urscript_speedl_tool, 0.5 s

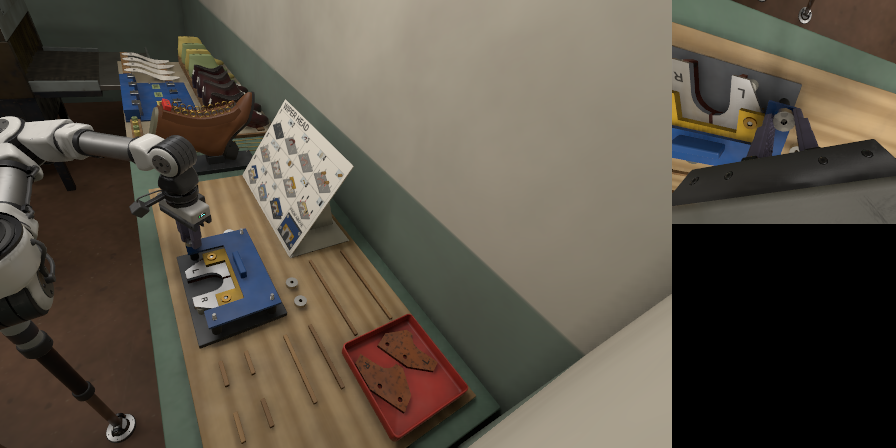R -266 561 539, 0 100 -1, -85 0 52, 27. Base. Camera 649, 10 65 76, 99 -15 0

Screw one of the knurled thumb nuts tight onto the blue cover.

speedl(in_tool([0.000, 0.000, 0.001, -0.02, 0.01, -0.32]), a=5)
rq_move(158)
set_base([0.000, 0.000, 0.000])
